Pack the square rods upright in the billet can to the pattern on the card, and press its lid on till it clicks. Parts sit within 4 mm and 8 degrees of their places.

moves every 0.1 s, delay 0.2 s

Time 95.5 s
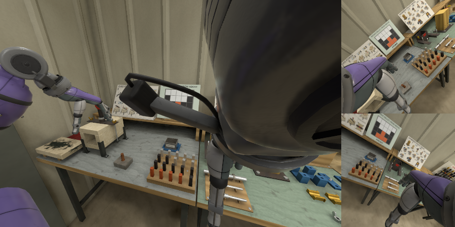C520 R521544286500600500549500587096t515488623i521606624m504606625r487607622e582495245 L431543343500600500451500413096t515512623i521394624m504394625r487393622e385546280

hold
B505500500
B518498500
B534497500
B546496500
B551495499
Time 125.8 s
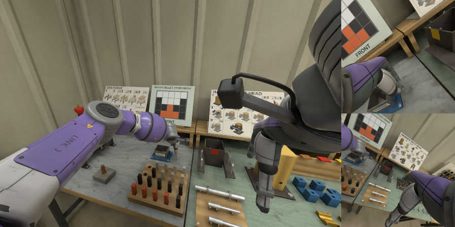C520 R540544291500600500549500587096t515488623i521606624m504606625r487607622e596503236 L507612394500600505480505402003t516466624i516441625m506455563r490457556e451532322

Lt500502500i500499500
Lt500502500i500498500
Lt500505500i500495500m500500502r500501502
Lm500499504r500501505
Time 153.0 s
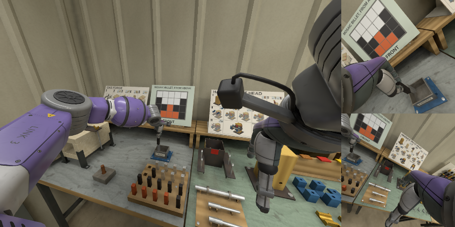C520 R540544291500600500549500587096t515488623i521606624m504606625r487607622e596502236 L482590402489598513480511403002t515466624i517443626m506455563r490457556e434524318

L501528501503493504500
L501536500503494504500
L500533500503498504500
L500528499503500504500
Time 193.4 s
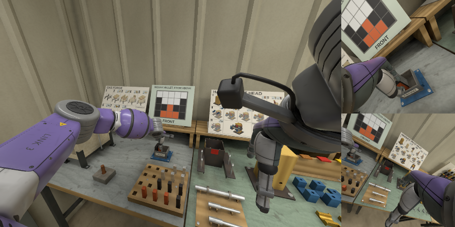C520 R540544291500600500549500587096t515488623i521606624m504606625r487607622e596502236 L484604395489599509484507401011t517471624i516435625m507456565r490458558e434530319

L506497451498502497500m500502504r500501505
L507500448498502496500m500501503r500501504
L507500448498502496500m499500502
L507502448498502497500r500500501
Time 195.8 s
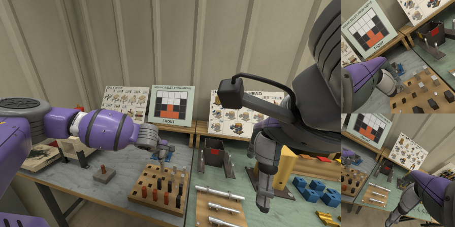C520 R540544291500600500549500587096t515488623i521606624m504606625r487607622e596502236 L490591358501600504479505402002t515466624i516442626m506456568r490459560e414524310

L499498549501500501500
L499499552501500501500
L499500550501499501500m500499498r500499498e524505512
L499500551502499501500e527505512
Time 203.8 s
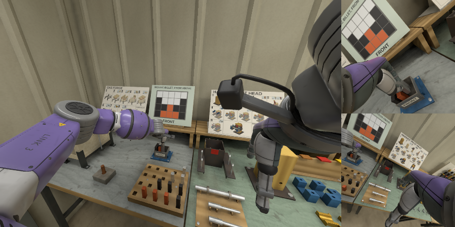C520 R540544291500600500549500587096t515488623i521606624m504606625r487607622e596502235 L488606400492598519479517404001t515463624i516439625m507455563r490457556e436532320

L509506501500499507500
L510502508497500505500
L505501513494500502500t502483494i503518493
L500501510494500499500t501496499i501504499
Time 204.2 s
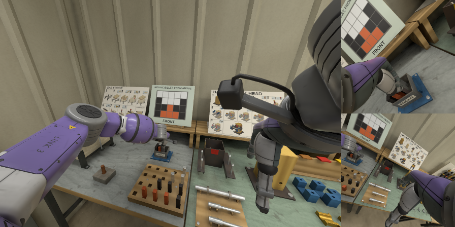C520 R540544291500600500549500587096t515488623i521606624m504606625r487607622e596502236 L489609401485597518478514403001t515463624i516439625m507455563r490457556e442534321

L498501505496500497500t500501500i500499500
Lt500501500i500499500
L499501500500500499500t500502500i500498500
Lt500502500i500498500
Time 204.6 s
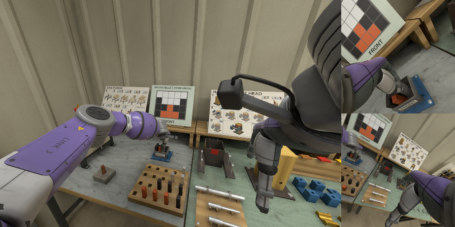C520 R540544291500600500549500587096t515488623i521606624m504606625r487607622e596502236 L489609404487598512478509403004t515465624i515437625m507455563r490457556e445535322

Lt500502500i500498500
Lt500503500m500500501r500500501
Lt500503500i500501500m500502504r500501505
Lt500503500m500502505r500502506
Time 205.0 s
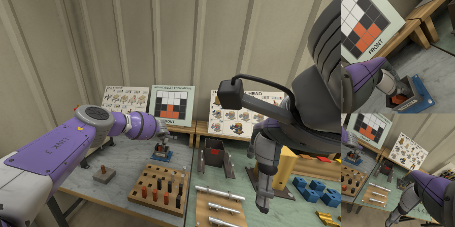C520 R540544291500600500549500587096t515488623i521606624m504606625r487607622e596502236 L489610404487598512478509403007t515467624i516435625m507455563r490457557e444535322

L500494500i500501500m500501507r500502507
L500486500m500500506
L497481489t500503500i499498500r500500503
L492483472499500499500e467486493
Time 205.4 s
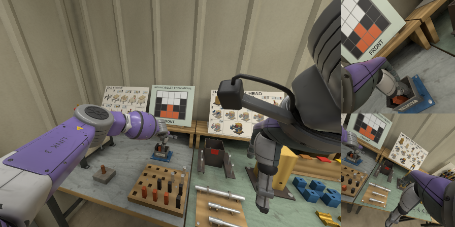C520 R540544291500600500549500587096t515488623i521606624m504606625r487607622e596502236 L490607404487598512478509403009t515470624i516436625m507457571r490460564e444533321

L489488457498501497500m500500502r500500501
L487494449498501497500i500499500m500499502
L486499445498500497500
L486501443497500497500
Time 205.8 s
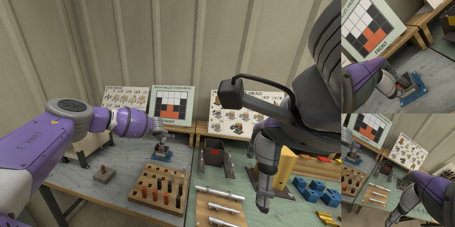C520 R540544291500600500549500587096t515488623i521606624m504606625r487607622e596502236 L486602388490599511478509403013t515473624i515434626m507457574r490460566e428528317

L487501445
L487501445497500498500
L486501445497500497500
L486500445497501497500
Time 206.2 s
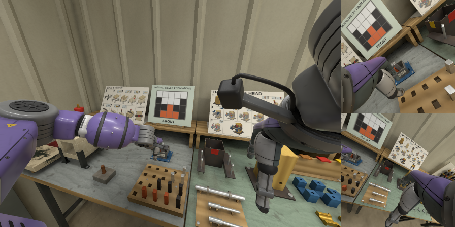C520 R540544291500600500549500587096t515488623i521606624m504606625r487607622e596502236 L480602365494599509478507403013t515473624i515433626m507456574r490460566e412528309

L486501444498501498500
L487502445498500498500
L489506453497500498500
L492513468497501498500
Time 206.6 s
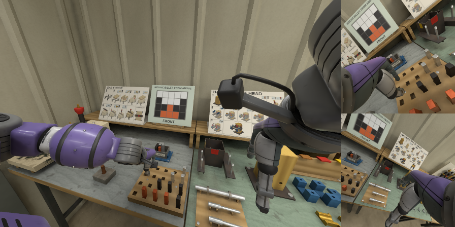C520 R540544291500600500549500587096t515488623i521606624m504606625r487607622e596502236 L475602342498600507478506403013t515473624i515433626m507456574r490460566e399534299

L495517483498501498500
L498519493i500501500
L499515499t500495500i500506500
L500509500
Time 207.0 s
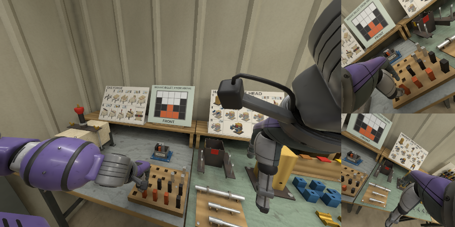C520 R540544291500600500549500587096t515488623i521606624m504606625r487607622e596502236 L473608333501600505477505403013t515473624i515433626m507456574r490460566e395537295

L500503500i500506500
Lt500496500i501506500
L500501500i501506500
Lt500501500i500502499
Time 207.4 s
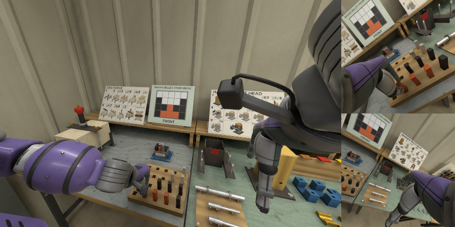C520 R540544291500600500549500587096t515488623i521606624m504606625r487607622e596502236 L473610333501600504477505403005t515468624i515440626m507456574r490460566e396537296

Lt501489496i502512495m500500498r500500499
L500494500t503478492i504521491m500500497r500500497
L500485500t504472488i505526487m500500497
L500472500m500500497r500500497
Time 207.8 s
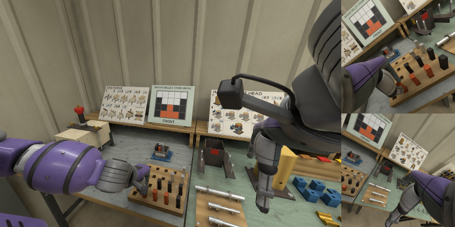C520 R540544291500600500549500587096t515488623i521606624m504606625r487607622e596502235 L473610333501600504477504403003t515467624i517442625m507456573r490460565e395537296

L500463500i502526487m500500497r500500497
L502460507t504474489m500500497
L505461518501499501500m500500497r500500497e505490506
L509471532502499502500e515486516
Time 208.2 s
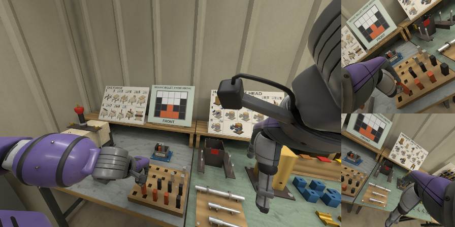C520 R540544291500600500549500587096t515488623i521606624m504606625r487607622e596502236 L473596334501600504477505403002t515466624i517443625m507456569r490460561e393537293

L512487542502499502500m500500497r500499497
L514496549503500502500
L514500551503499502500t505474489m500500497r500499498
L514500551503499502500
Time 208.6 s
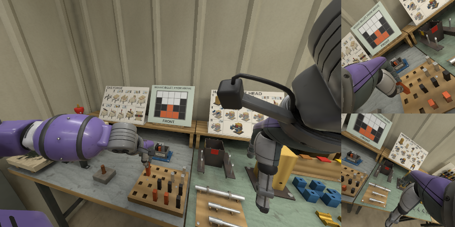C520 R540544291500600500549500587096t515488623i521606624m504606625r487607622e596502236 L477589350498600507478507403002t515466624i517443625m507456566r490459558e401530300

L514500551503500502500
L514500552503500502500m500499498r500499499
L513500551503499502500e533497519
L514500551504499502500
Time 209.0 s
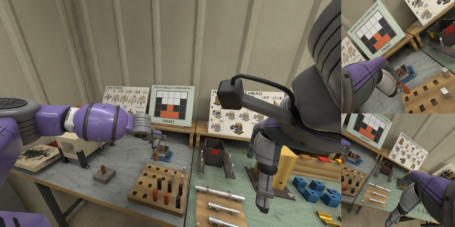C520 R540544291500600500549500587096t515488623i521606624m504606625r487607622e596502236 L483589371495599510478509403002t515466624i517443625m507456563r490458556e414524309

L513501550
L511501542504500501500
L508503532504499502500
L505503518
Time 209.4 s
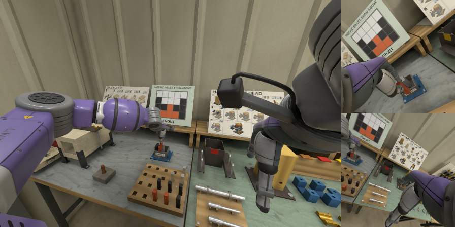C520 R540543291500600500549500587096t515488623i521606624m504606625r487607622e596502235 L488588391493599513479512403003t515466624i517443625m507455562r490458556e428524316

hold
L500500502
L499500500501500500500
hold
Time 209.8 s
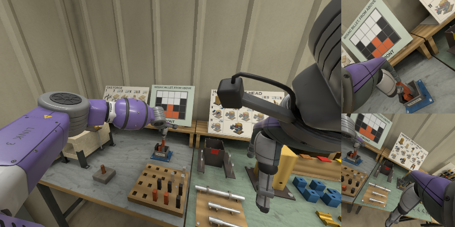C520 R540543291500600500549500587096t515488623i521606624m504606625r487607622e596502236 L490589396491598515480513403003t515466624i517443625m507455562r490458556e433525318

hold
L500502500
L500514501501497500500
L499528501501494499500
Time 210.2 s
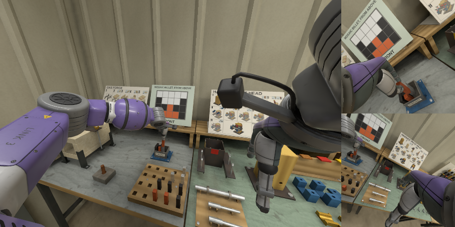C520 R540543291500600500549500587096t515488623i521606624m504606625r487607622e596502235 L490590396491598516480514403003t515466624i517443625m507455562r490458556e432525318

L498534501501495499500
L496533502t505473489i504526488r500499500
L492526502501500501500
L489519502502500503500
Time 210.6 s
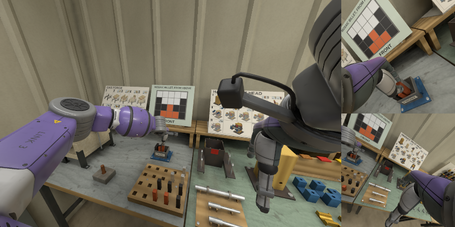C520 R540544291500600500549500587096t515488623i521606624m504606625r487607622e596502235 L489602396491598517486515402003t515466624i517443625m507455562r490457556e435530319

L499511500503499507500
L512506499502499510500
L514503501500500509500
L507502505497500505500
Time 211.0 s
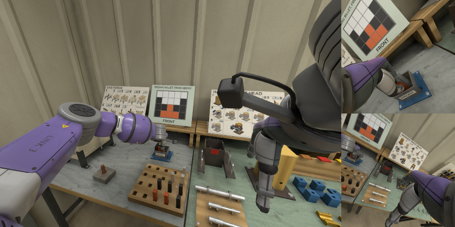C520 R540543291500600500549500587096t515488623i521606624m504606625r487607622e596502235 L488608397483597519485517403002t517466624i516442626m507455562r490457556e440532321

L502501508496500501500
L501500510496500499500t502480492i503521491
L497500508496500495500t501493498i501507498
L493501505496500492500t500501500i498500500
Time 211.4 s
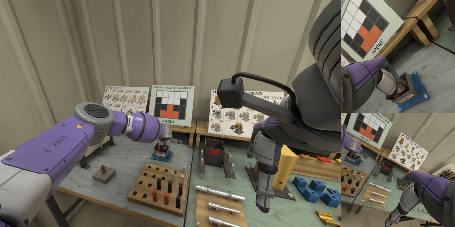C520 R540543291500600500549500587096t515488623i521606624m504606625r487607622e596502235 L490609400479597515484511402002t517466624i518442626m507455562r490457556e446533322

L492501502497500493500t500501500i495498500
L496501501t500501500i498498500
Lt501502500i499498500
Lt501503500i499496499
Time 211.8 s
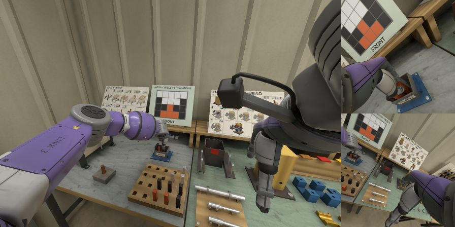C520 R540543291500600500549500587096t515488623i521606624m504606625r487607622e596502236 L488609401488599510485508401006t516468624i517440626m507455562r490457556e442534321

Lt501503500
hold
Lt500499500
L500497500
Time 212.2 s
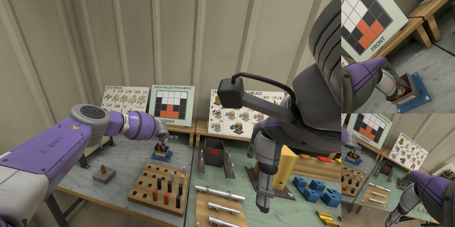C520 R540544291500600500549500587096t515488623i521606624m504606625r487607622e596502236 L488609401487599510485508402010t517471624i516437625m507455562r490457556e442534321

L500488500
L499482493t499502500i499495500m500501504r500502504
L498481477499501499500t498503500m500502507r500503506
L497487461499502498500i499498500m500501508r500503507e466489491
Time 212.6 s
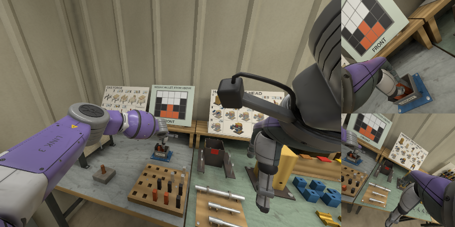C520 R540544291500600500549500587096t515488623i521606624m504606625r487607622e596502235 L488605400488599511485509402010t517470624i516435625m507455563r490457557e440531321

L497492450498502497500m500502505r500501506e461494488
L496498446498501497500m499501504r500500504
L497501444498501497500i500501500m499500502
L497500444498502498500m500500502r500500501
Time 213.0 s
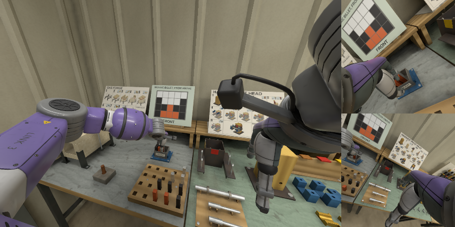C520 R540544290500600500549500587096t515488623i521606624m504606625r487607622e596502236 L487601381491599509483508402013t516473624i515433625m507458571r490460565e426528316

L496501443498502498500m500499502r500500501
L496500443498502497500
L497500444497501497500
L497501443497501498500m500499501
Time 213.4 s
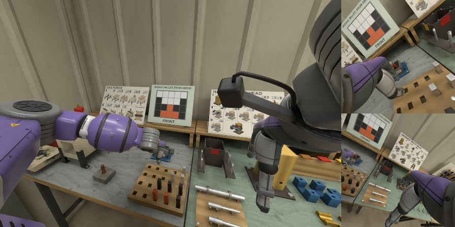C520 R540543291500600500549500587096t515488623i521606624m504606625r487607622e596502235 L486601358495600508481507402013t516473624i515433625m506457573r490460566e414528311

L496502445498502498500
L496505450498502497500
L497511464498502497500
Re501500500 L499517478e497511499
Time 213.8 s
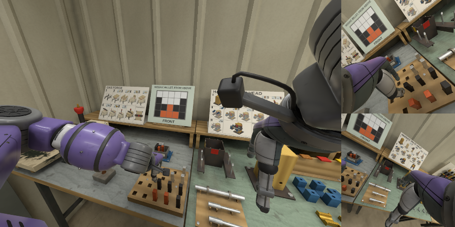C520 R540543291500600500549500587096t515488623i521606624m504606625r487607622e596502236 L485602335499600506479506402013t516473624i515433625m506457574r490460566e407531306

L500519492
L500517498499500500500t499497500i500504500
L500511500t499496500
L500505500i500504500
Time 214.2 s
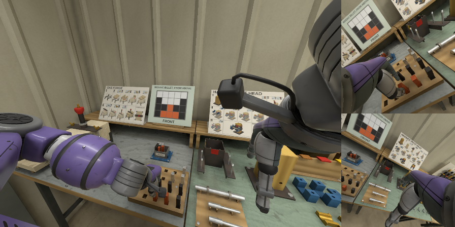C520 R540544291500600500549500587096t515488623i521606624m504606625r487607622e596502236 L484609330501600505478505403012t515472624i515434625m506456574r490460566e408534307

Lt500497500i500504500
Lt500497500i500504500
Lt500497500i500505500
Lt500497500i501505500
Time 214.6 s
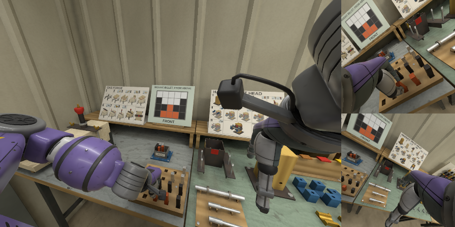C520 R540544291500600500549500587096t515488623i521606624m504606625r487607622e596502236 L484610330501600504478504403006t515468624i515439625m506456574r490460566e408535307

Li501504499
Lt501487496i502513495m500500498r500500498
L500496500t503476491i504522490m500500497r500500497
L500487500t504472488i505525488m500500497
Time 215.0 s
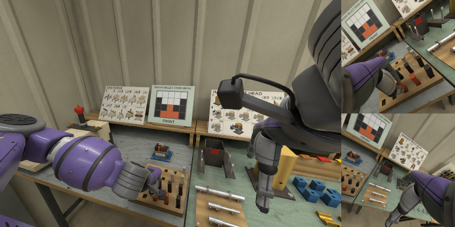C520 R540544291500600500549500587096t515488623i521606624m504606625r487607622e596502236 L484610330501600504478504403004t515467624i516442625m506456574r490460566e408535307

L500476500t504472488i505526488m500500497r500500497
L500466499m500500497r500500497
L500461504m500500497
L501461515500500501500m500500497r500500497
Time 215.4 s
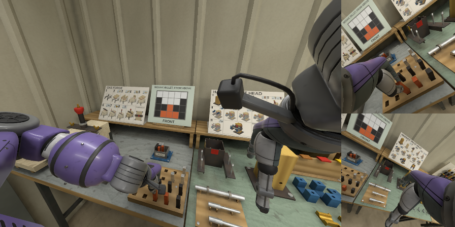C520 R540544291500600500549500587096t515488623i521606624m504606625r487607622e596502236 L484601330501600504478504403002t515466624i516442625m507456570r490460562e405532305

L502468529501499502500
L503482541m500500497r500499497
L503494549502499502500
L503499551m500500497r500499498e514498510
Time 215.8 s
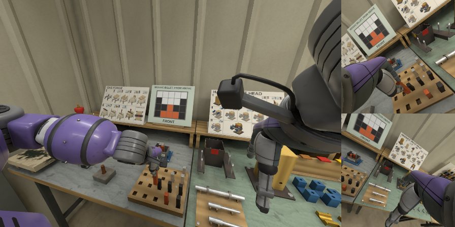C520 R540544291500600500549500587096t515488623i521606624m504606625r487607622e596502236 L485589340499600505478505403002t515465624i516442625m507456567r490459559e406527304

L503500552502500502500
L503500553502499502500
L503500551m500499498r500499499
L503500551502499501500
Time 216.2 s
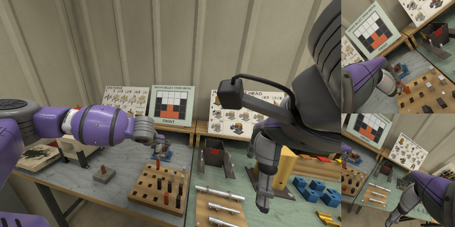C520 R540544291500600500549500587096t515488623i521606624m504606625r487607622e596502236 L486589362496600507479506402002t515465624i516442625m507456564r490458557e413525309

L502500551502500502500
L503500550502500502500
L503501546503499502500
L502503534
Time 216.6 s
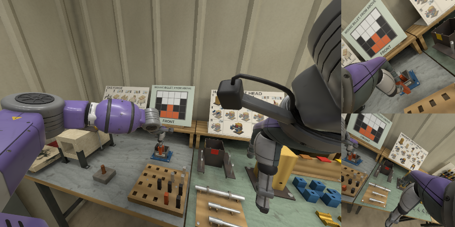C520 R540544291500600500549500587096t515488623i521606624m504606625r487607622e596502236 L487589384494599508479507402002t515465624i516442625m507455562r490457556e424524314

L501504522502499501500
L500503510502500501500e506505503
L500501503e501503501
Le498503500
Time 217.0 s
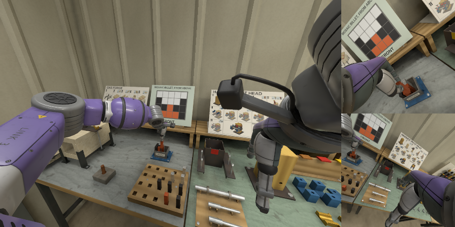C520 R540544291500600500549500587096t515488623i521606624m504606625r487607622e596502236 L488590394492599511480509402002t515465624i516442625m507455562r490457556e431525317

hold
hold
L500507500501499500500
L500515501502499501500
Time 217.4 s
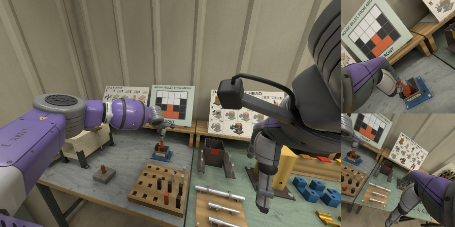C520 R540544291500600500549500587096t515488623i521606624m504606625r487607622e596502236 L488590394492599511480509402002t515465624i516442625m507455562r490457556e430526317

L501517505
L503515508501500502500
L507520505502499507500
L511527500502499513500
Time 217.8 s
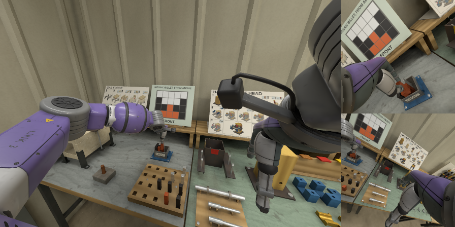C520 R540544291500600500549500587096t515488623i521606624m504606625r487607622e596502236 L488596396490599513481511402002t515465624i516442625m507455562r490457556e433528319

L507528499500500511500
L501525501499500505500
L497518501498500501500
L497509501499500498500t503480492i504521491
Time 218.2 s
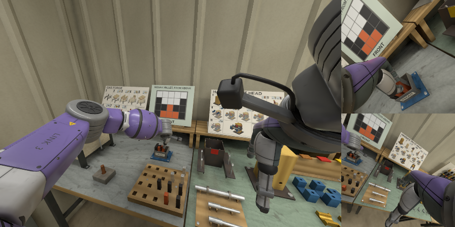C520 R540544291500600500549500587096t515488623i521606624m504606625r487607622e596502236 L490607396477596513480509402002t515465624i516442625m507455562r490457556e442532321

L494502502498500492500t501493498i501507498
L490500502496500488500t500501500i499500500
L492501502497501490500t499501500i498499500
Lt500501500i499498500
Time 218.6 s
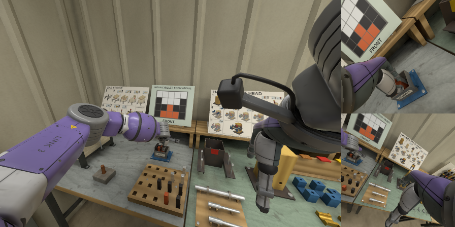C520 R540544291500600500549500587096t515488623i521606624m504606625r487607622e596502236 L488609397486599510481507402004t516467624i517441626m507455562r490457556e439534321

L500501500t500501500i499498500
Lt500503500i499496500
Li499496499
hold
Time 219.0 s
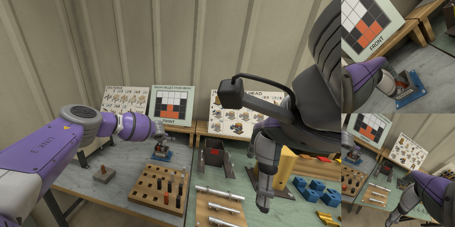C520 R540544291500600500549500587096t515488623i521606624m504606625r487607622e596502236 L487609397490599509480507402007t515469624i516438626m507455562r490457556e437534320

hold
Li499498500
hold
hold
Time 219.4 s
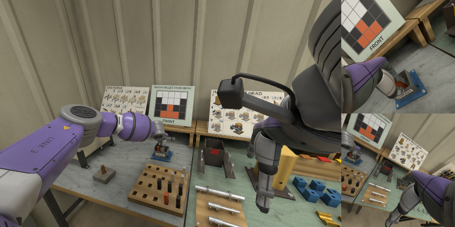C520 R540544291500600500549500587096t515488623i521606624m504606625r487607622e596502236 L487609397490599509480507402010t515471624i515436625m507455562r490457556e437534320

L500491500i499498501
L501482498t500502500i499496501m500500502r500501502
L505479484499500499500i499495501m500503504r500501505
L510484466499500498500i500498500m500500505r500503506
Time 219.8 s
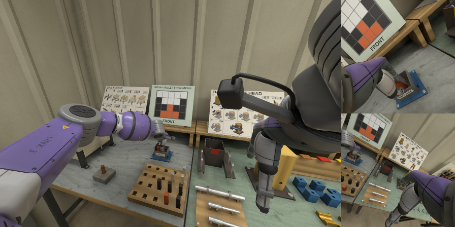C520 R540544291500600500549500587096t515488623i521606624m504606625r487607622e596502236 L487606397490599509480507402011t515471624i515434625m507455563r490458556e436532320

L514491453499500497500i500501500m500502505r500502506
L515497448498501497500m499500507r500501505e482497494
L516500446498501497500
L516501446498501497500m500499504r500499502
